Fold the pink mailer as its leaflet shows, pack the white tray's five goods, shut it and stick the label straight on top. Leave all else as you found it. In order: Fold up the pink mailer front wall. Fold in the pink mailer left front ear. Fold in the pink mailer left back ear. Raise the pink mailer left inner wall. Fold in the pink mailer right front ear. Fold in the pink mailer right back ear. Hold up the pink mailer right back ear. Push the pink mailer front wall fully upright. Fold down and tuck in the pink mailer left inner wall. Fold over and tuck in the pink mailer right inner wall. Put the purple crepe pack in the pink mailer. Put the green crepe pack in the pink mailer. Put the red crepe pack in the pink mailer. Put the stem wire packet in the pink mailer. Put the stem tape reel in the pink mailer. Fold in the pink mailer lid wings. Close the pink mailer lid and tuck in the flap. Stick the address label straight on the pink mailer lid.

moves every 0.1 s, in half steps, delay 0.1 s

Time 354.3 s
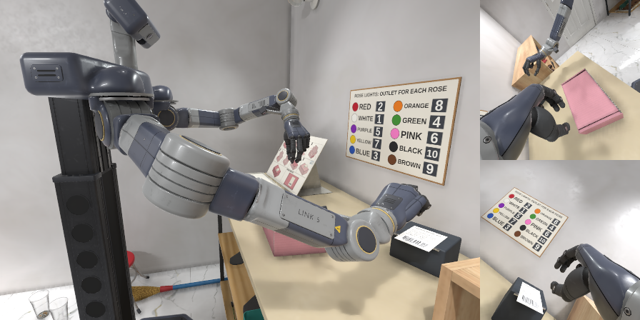C512 R593559378572552547543414528026t515526624i524567625m506568625r490540566l478539559e481520326 L545544461500600500484500599031t515476625i524430625m506430625r490460566l478461560e484511532

R498504502e504510502 L498506502e502508498
R498518502e504524502 L498520502e502522498
R498534500e504538502 L498534502e502538498
R498544500e504548504 L498544502e500548498
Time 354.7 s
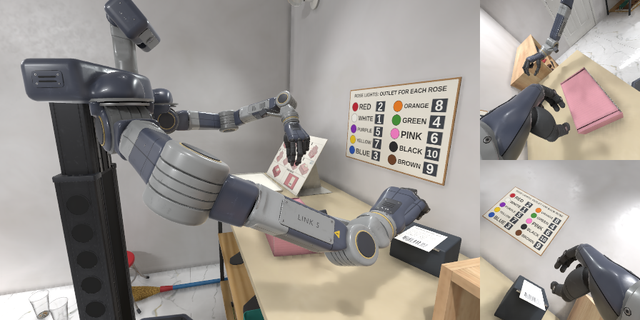C512 R593562378572552547543414528026t515526624i524567625m506568625r490540566l478539559e481523326 L545547462500600500484500599031t515476625i524430625m506430625r490460566l478461560e484514532

R498552502e505552507 L498554502e500552498
R498548502e505548507 L498550502e500548498
R498540502e504542504 L496540502e500542498
R498534502e504538502 L496534500e502536498
